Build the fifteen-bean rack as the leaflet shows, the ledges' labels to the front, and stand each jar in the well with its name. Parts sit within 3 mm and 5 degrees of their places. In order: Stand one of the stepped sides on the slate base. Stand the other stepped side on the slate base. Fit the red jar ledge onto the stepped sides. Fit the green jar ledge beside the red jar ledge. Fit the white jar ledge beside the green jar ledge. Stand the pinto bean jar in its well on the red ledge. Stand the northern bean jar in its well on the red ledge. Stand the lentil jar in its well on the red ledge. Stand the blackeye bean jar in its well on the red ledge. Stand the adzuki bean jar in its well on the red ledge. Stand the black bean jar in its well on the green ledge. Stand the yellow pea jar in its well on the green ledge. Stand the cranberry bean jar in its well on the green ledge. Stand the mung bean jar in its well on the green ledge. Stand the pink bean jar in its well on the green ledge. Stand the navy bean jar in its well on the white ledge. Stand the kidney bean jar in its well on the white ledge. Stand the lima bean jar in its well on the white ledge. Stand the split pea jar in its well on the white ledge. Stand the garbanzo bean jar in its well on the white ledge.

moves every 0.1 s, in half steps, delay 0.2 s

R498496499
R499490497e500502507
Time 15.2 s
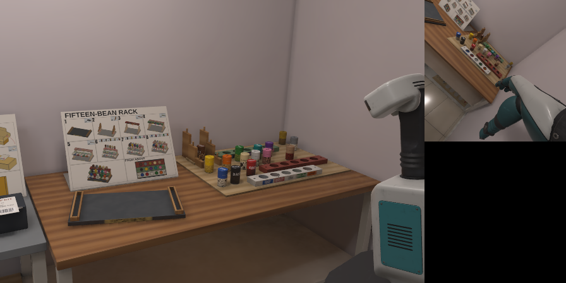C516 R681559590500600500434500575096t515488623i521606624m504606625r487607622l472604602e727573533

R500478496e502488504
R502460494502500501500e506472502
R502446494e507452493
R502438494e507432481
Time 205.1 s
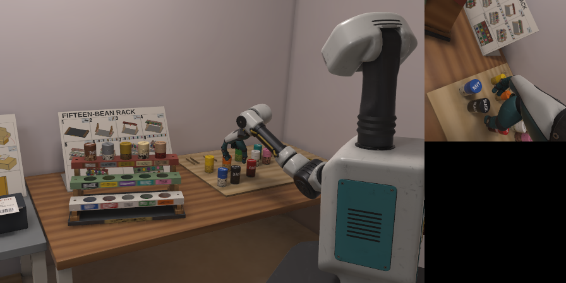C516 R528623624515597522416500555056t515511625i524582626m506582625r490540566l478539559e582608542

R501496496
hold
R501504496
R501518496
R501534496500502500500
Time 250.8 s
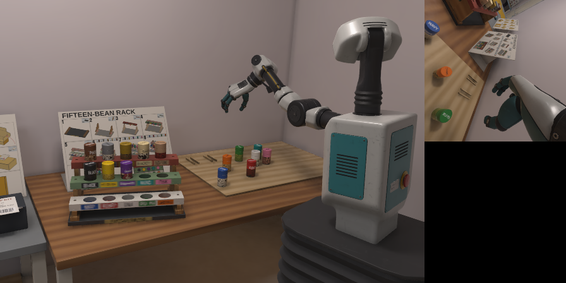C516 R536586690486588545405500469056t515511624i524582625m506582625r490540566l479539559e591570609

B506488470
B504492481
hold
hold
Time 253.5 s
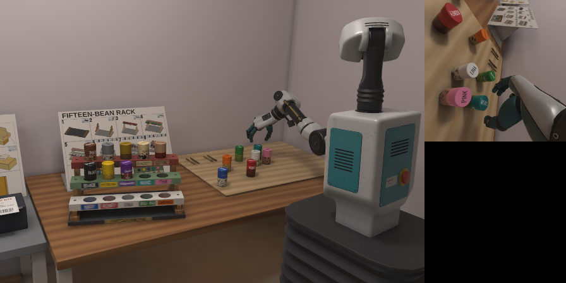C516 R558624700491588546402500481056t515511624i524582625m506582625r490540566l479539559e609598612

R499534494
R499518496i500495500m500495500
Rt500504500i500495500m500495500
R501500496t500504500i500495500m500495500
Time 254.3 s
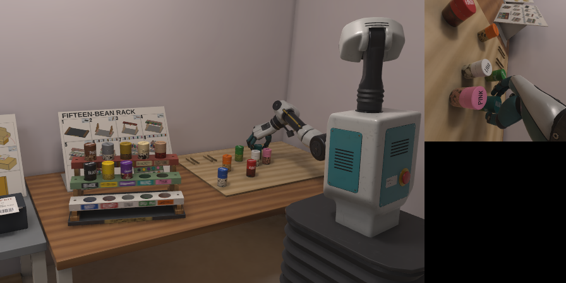C516 R558634699491588547402500480037t515520624i524572625m506572625r490540566l479539559e610602610

Rt500504499i500498499m500498499
Rt501512498i499497499m500497498r500501498l500500498
Rt501520496i499495499m500495498r500500497
Ri499493499m500493498r500500497l501500497
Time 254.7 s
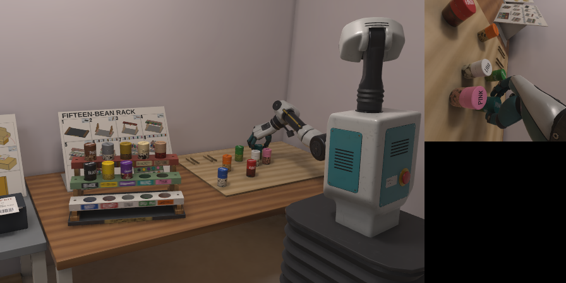C516 R558634700491588547402500480035t515520624i524569625m506569625r490540566l479539559e610602610

Rt501517496i499490498m500491497r500500497
R499486496m500490497r500500497l501501498
R499468496r500500497l500500498
R497440492r500500497l500500498
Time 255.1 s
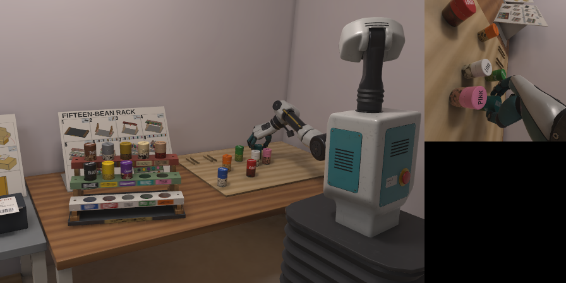C516 R558633700491588547402500480032t515523624i524570626m506570625r490540562l479539556e610602610

R494416487500496500500
R487400478500494500500t501517496r500501497l500501498
R479394469500492500500
R476394463500490500500
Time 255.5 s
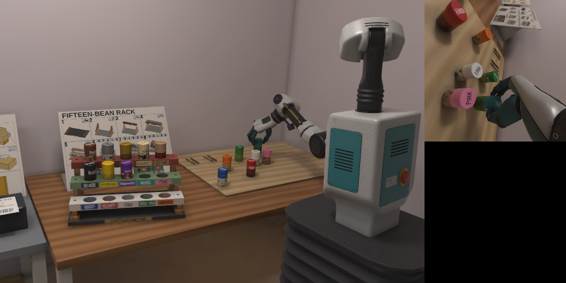C516 R557621698490588546402500479032t515523624i524569626m507570625r490540559l479539554e608597612

R477396465500488500500r500501499l500501498
R477396465498488500500
R476396463498490500500
R476396461500490500500r499501499l500501500
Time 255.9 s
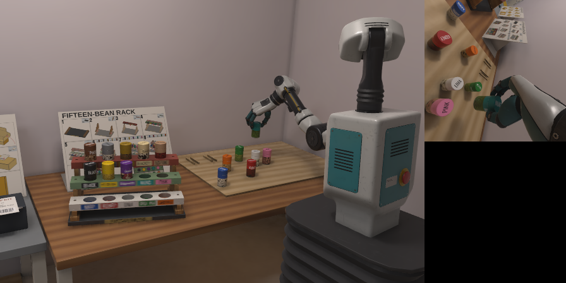C516 R552600692487588546404500472032t515523624i524569626m507570625r490541557l478541552e604589613

R474396461500488500500
R479408467500490500500
R484430476500492500500
R490458483
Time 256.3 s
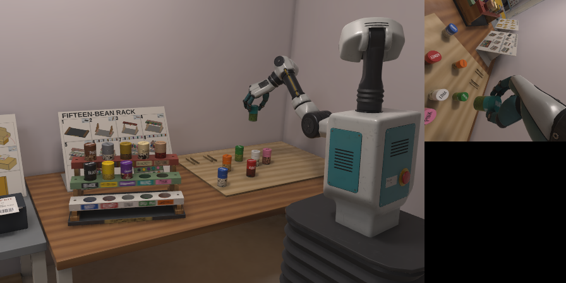C516 R547580685483588544407500464032t515523624i524569626m507570625r490542556l478542551e599577613

R497478490
hold
hold
R499496496
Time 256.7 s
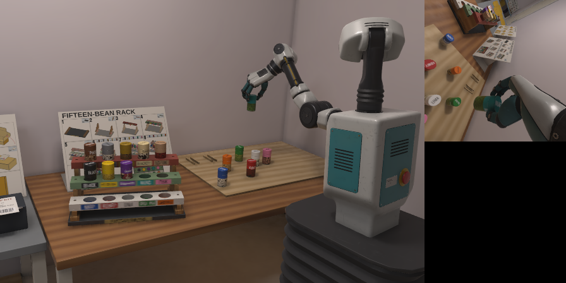C516 R546573682482588544408500462032t515523624i524569626m507570625r490542556l478542551e598573613

hold
B498503507
B494509519
B490515532
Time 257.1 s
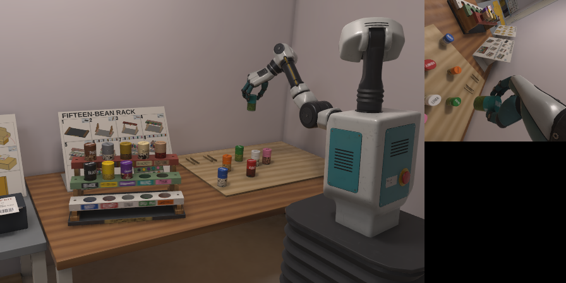C516 R544573682481588543408500461032t515523624i524569626m507570625r490542556l478542551e597573612

B487521545
B483526556
B480530564
B478533570
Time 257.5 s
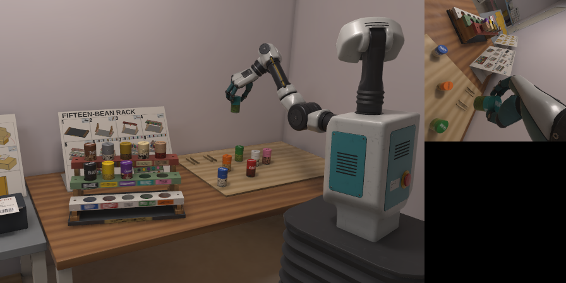C516 R519573662476588541414500449032t515523624i524569626m507570625r490542556l478542551e580573600

B477534573
B476534575
B478532572
B479530567
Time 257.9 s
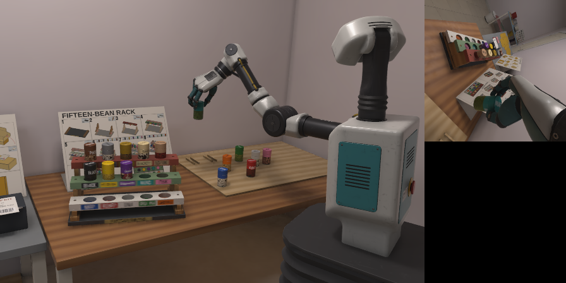C516 R482573622468588534427500432032t515523624i524569626m507570625r490542556l478542551e555573575

B481528561
B484524552
B488519540
B492513528
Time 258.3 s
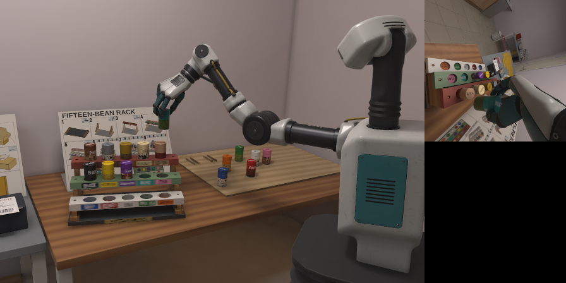C516 R458572583462588528441500420032t515523624i524569626m507570625r490542556l478542551e539573551

B496507514
hold
hold
hold
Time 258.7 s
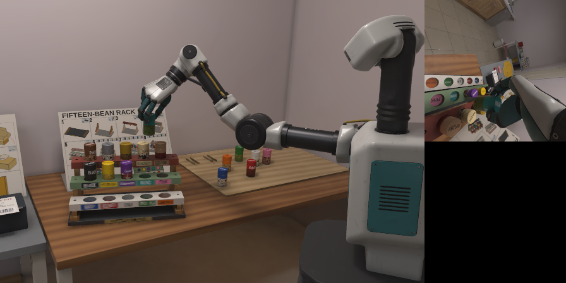C516 R453573571461588526445500416032t515523624i524569626m507570625r490542556l478542551e535573543

hold
hold
hold
hold
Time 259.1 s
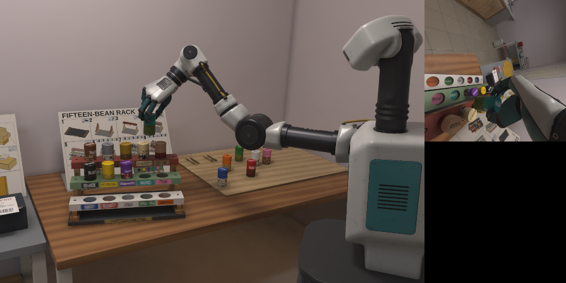C516 R453573571460588526445500416032t515523624i524569626m507570625r490542556l478542551e535573543

hold
R501516494
R497538488500498500500
R493570483
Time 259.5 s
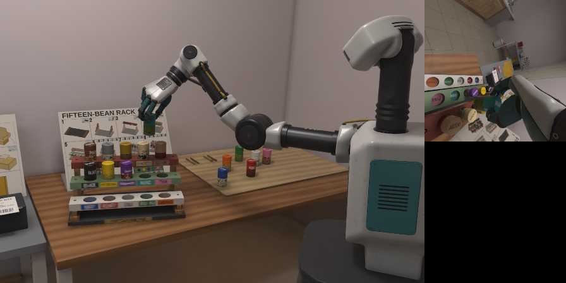C516 R453574571460588526445500417032t515523624i524569626m507570625r490542556l478542551e535574543

R491586482500498500500
R490598480500498500500
R491594482500496500500
R494580486
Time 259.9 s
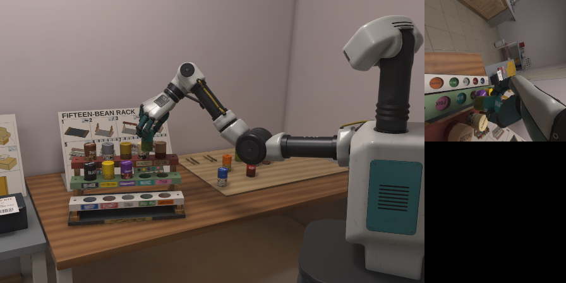C516 R451591568460588525446500416032t515523624i524569626m507570625r490542556l478542551e537587541

R498558490
R501536494
R502524496
R502510496
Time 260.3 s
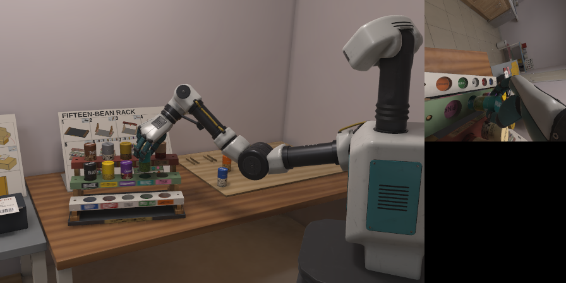C516 R450605566460588525447500415032t515523624i524569626m507570625r490542556l478542551e539596539

hold
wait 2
R502500496503500499500
R502502496
R502506496
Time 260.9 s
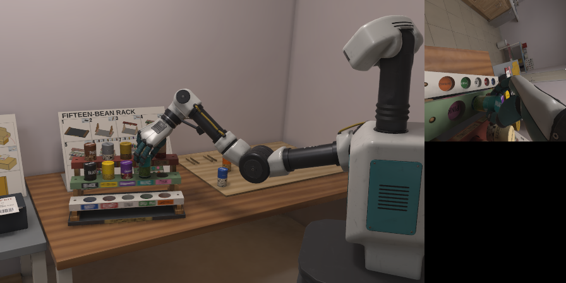C516 R450607566460588525447500415032t515523624i524569626m507570625r490542556l478542551e539597539

R503506499
R503506499
R501504498
R502504496
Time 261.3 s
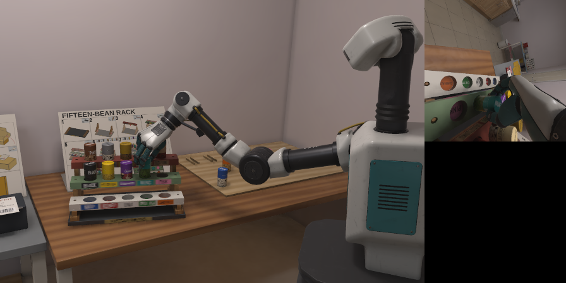C516 R450609566460588525447501415032t515523624i524569626m507570625r490542556l478542551e539598538

R502504496
R502506496
R502506496
R502506496
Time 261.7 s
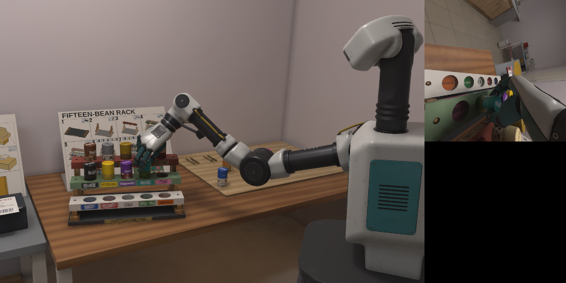C516 R450611566460588525447501415032t515523624i524569626m507570625r490542556l478542551e540599538

R501504498
hold
R504502497
hold
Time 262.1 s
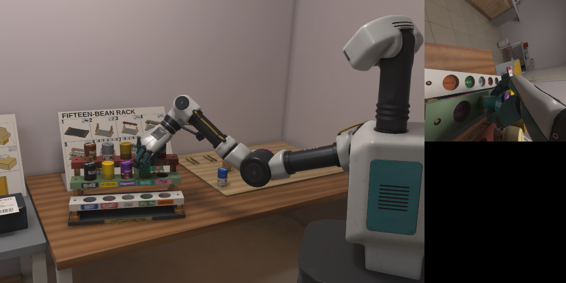C516 R450612566460588526447501415032t515522624i524569625m507570625r490542556l478542551e540599538

hold
R501496498500500500500t503517496r500501499
hold
hold
hold
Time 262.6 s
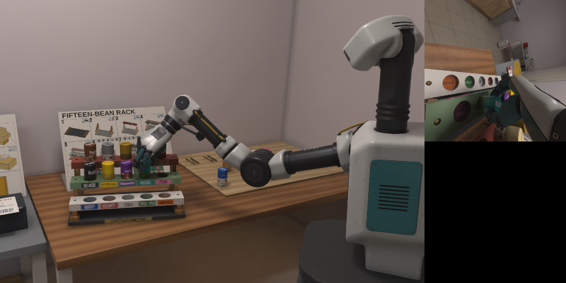C516 R450612567460588525447501415032t516522624i524569626m507570625r490543556l478542551e540599538

R502496496
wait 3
Rt501517496m499492498
Rt500508499i499496499m500496499
Rt500499500i500501500m501500500
Rt500498500i500502500m500502500
Rt500496500i500504500m500504500
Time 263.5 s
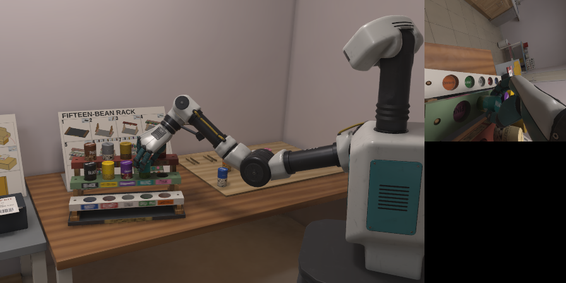C516 R450611566460588525447501415033t516522625i524569626m506570626r490543556l478542551e540599538

Rt500495500i500507500m500506500r500498502l500499502
Rt499496500i500505500r500499504l500499503
Rt499499500r500498507l501498505
Rl501499503
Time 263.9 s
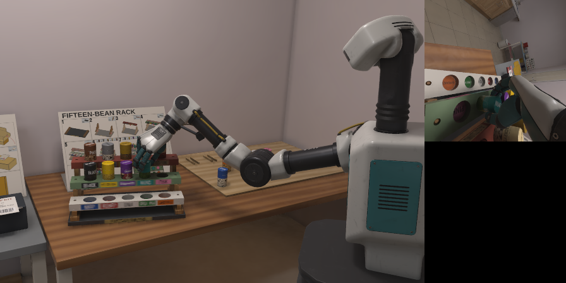C516 R449612566460588525447501415043t516517625i524575626m507575626r490542557l478541552e540599538

R504486497r500500504l501498503
R504470497r500500502l501499503
R502440496r500500502
R501412498r500500502l500500502
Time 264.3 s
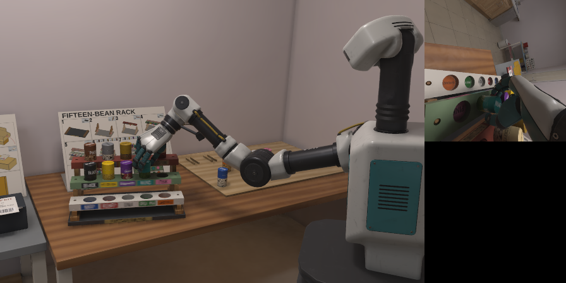C516 R450610566460588525447501415045t515517625i524576626m507577626r490541563l479539557e539598538

R515402510501506498500t500494500i499506500m499506500r500500502
R536414531501516498500r500499501l500500501
R557442552500526500500
R571474568499532502500i500501500
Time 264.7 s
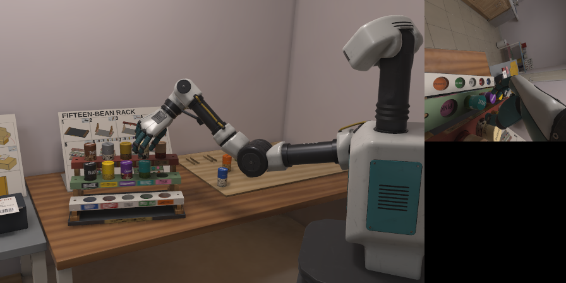C516 R451594568461588527445501417051t515514625i524580626m506580626r490541566l479539559e537590541

R579498574500536500500
R580504577500538500500
R579502574500536500500
R579502574500536500500
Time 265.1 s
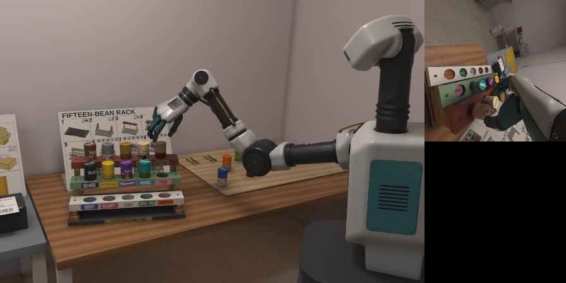C516 R466590583468588535427501431056t515511625i523582626m506583626r490540566l479539559e546597550

R579502574501536498500
R579504576501536498500
R579502576500538500500
R579502576500538500500
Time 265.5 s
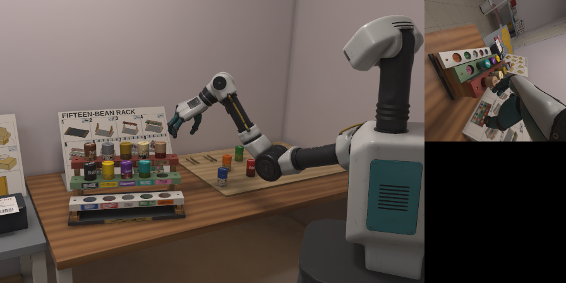C516 R482591599478588542412501452056t515511625i523582626m506583626r490540566l479539559e558603560

R579502576500536500500
R579502576501536498500
R579502576500536500500
R577502575500536500500
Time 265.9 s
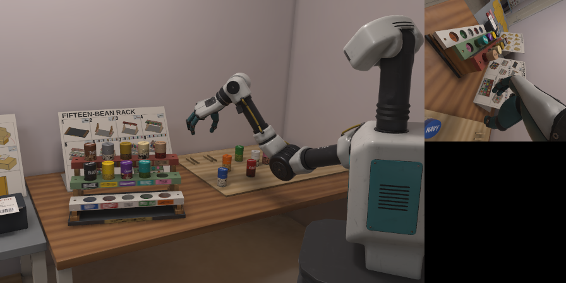C516 R499592616490588546403500477056t515511625i523582626m506583626r490540566l479539559e572604570

R579502579502536501500
R579502579502536501500
R580502577501538498500
R579502576501538498500
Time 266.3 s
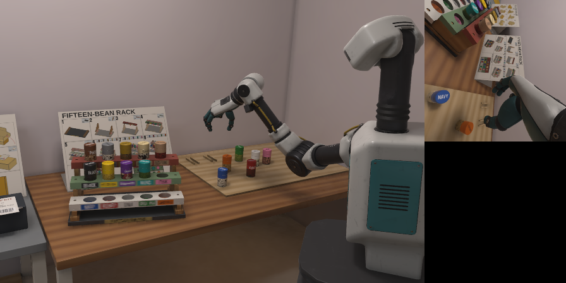C516 R515594633501588547400500502056t515511625i523582626m506583626r490540566l479539559e587602578

R577502575500536500500
R578500578502536501500
R579502579502536501500
R579502579502536501500
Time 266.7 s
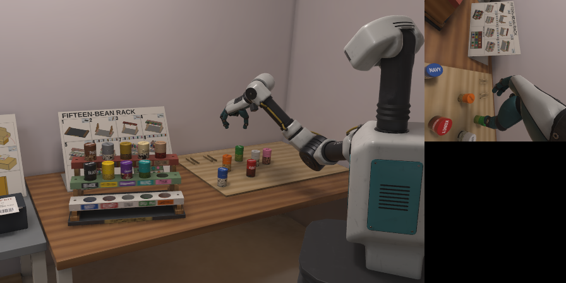C516 R531595649514588545404501528056t515511625i523582626m506583626r490540566l479539559e597597582

R579502579501536498500
R578500578501538498500
R576502577502536501500
R578504578502536501500
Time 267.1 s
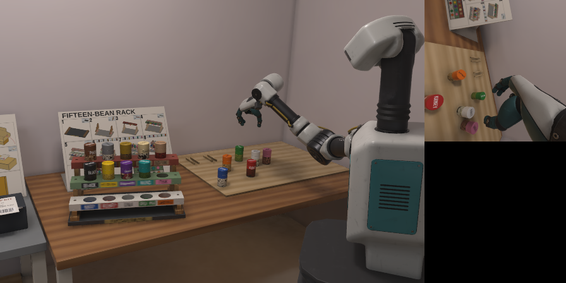C516 R548596666525588540415501552056t515511625i523582626m506583626r490540566l479539559e599593584

R573522569503534499500
R560550556501528498500
R540578537501518498500
R517596515503508499500
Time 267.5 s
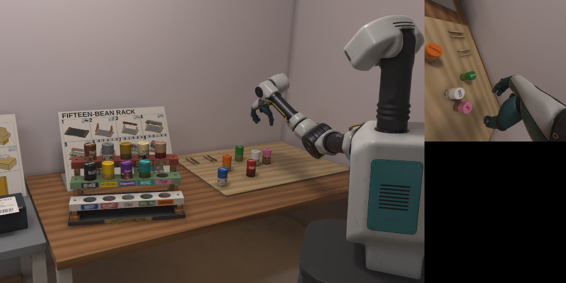C516 R563600682534589532430500572056t515511625i523582626m506583626r490540566l479539559e594589584

R504594500
R503572495
R503540495
R501514494
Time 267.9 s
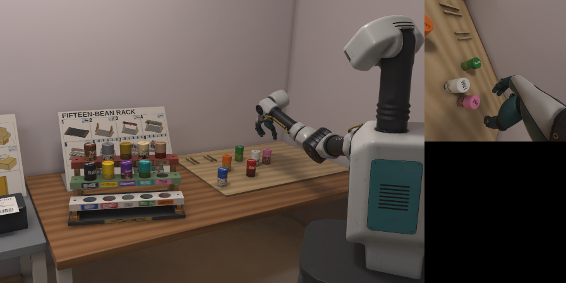C516 R567618686536588531434500576056t515511625i523582626m506583626r490540566l479539559e598595583

R500500496
hold
hold
R501512494
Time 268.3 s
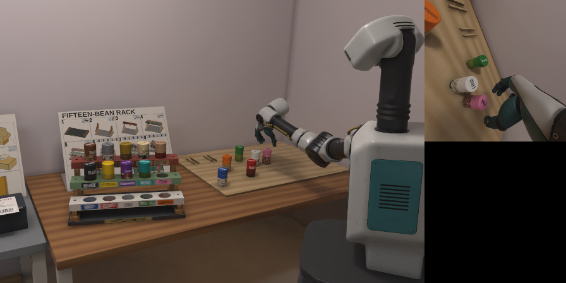C516 R567622686536588531434500575056t515511625i523582626m506583626r490540566l479539559e599596582

R501528494
R501542494
R500542496t500505500i500495500m500494500
R500532496
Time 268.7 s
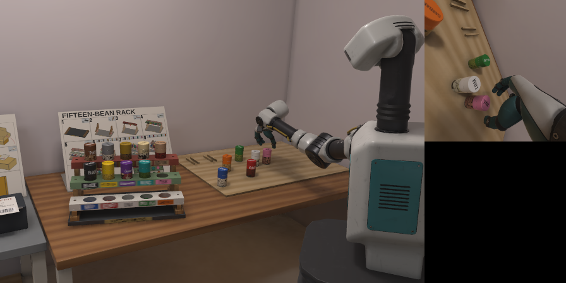C516 R566627685536588531434500575056t515511625i523582626m506583626r490540566l479539559e599599582

R500520496t500505500i500495500m500494500
Rt500504500i500494500m500494500
R503500495t500504500m500494500
Rt500504500i500494500m501494500
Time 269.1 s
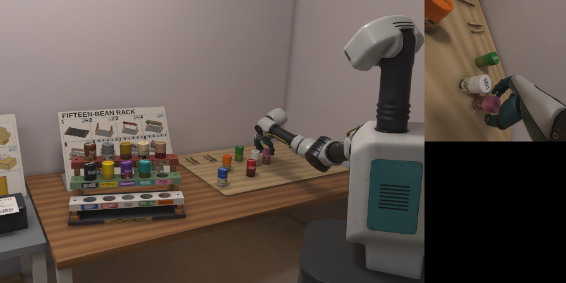C516 R566634685536588531434500575046t515516625i523577626m506576626r490540566l479539559e598600581

Rt500504500i500494500m501494500
Rt499505500i500494500m500494500
Rt499500500i500494500m500499500
Rt500504499i500498499m500497498
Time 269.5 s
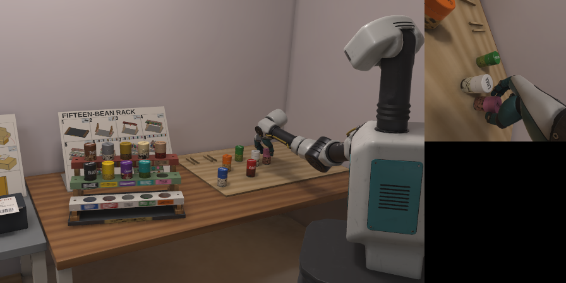C516 R566634685536588531434500575035t516519625i523569626m507570626r490540566l479539559e599600581

Rt501512498i500496499m500494498r500501498l500500498
Rt502519496i499494498m500492497r500500497l501500497
Rt502517496r500500497
Rt501517496i499492498m499491497r500500497l501501497
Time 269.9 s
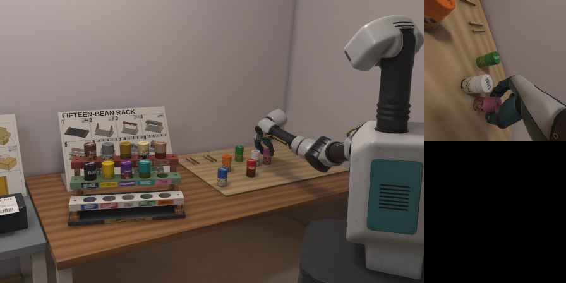C516 R566634685536588531434500575033t515520625i524568626m507568626r490540565l478539558e599600581

R503484495i499491498r500500497
R503464495t501517497r500500497l500500498
R503434495t501517496r500500497l500500498
R503406495
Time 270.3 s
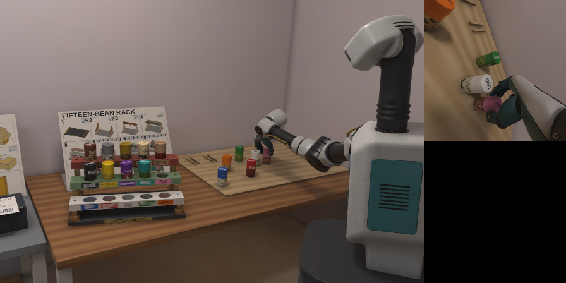C516 R566632685536588531434500575032t515521624i524567626m506568626r490540561l479540555e599600581

R492396485500494500500t501518496m500491497r500501497l500501498
R476410464499484502500t501519496m500490497l500501498
R456434440500476500500
R442456423500468500500r500501499l500501499
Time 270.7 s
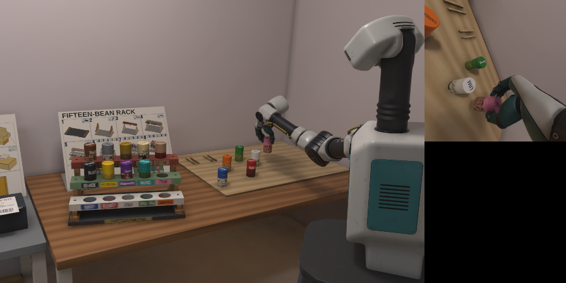C516 R564615684535588532432500573032t515521624i524567626m506568626r490541558l479540553e600595583

R430474410500462500500
R428480407497458501500
R426482406497458501500i498491498r499501499
R426480406497458501500
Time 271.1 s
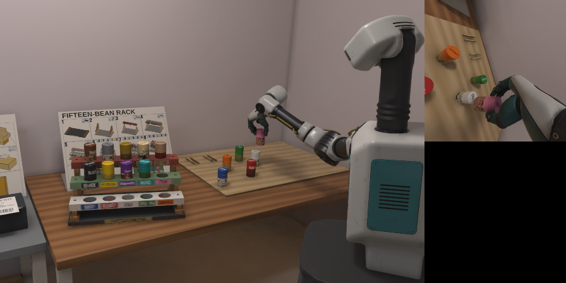C516 R552607669527588540417500556032t515521624i524567626m506568626r490542557l478541551e610595584

R425480408499460502500
R425480408499460502500
R426480410497460501500
R426480410498458499500
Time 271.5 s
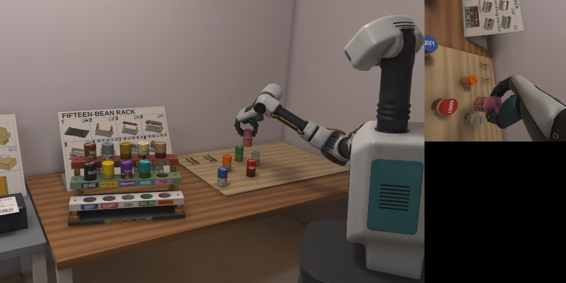C516 R536604651514588546405500530032t515521624i523567626m506568626r489542556l478541551e611597583

R426478410500458500500
R428478411500460500500
R428478411499460502500
R428478411499460502500
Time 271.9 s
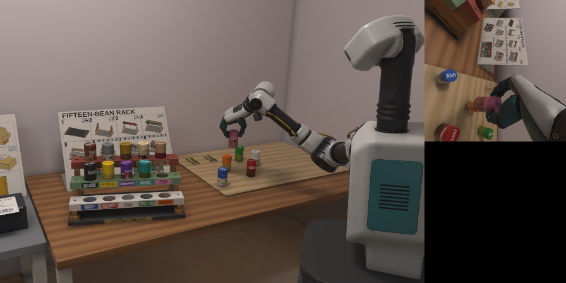C516 R521601633501588548400500501032t515521624i523567626m506568626r489542556l478541551e599603580

R428478411500460500500
R427478413500460500500
R429478414498460499500
R429478414498460499500
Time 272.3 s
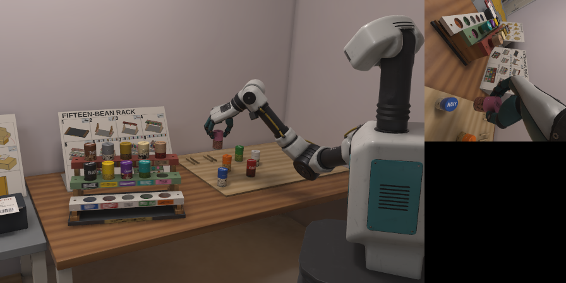C516 R505597615487588546404500473032t515521624i523567626m506568626r489542556l478541551e581607573

R427478413500460500500
R429480414499462502500
R429478414499462502500
R429478414500460500500
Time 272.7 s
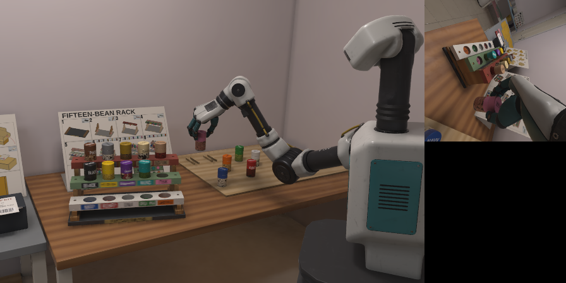C516 R489593598475588540415500447032t515521624i523567626m506568626r489542556l478541551e563606563

R427478413500460500500
R425478412500460500500
R434494421499464502500
R450526438499472502500
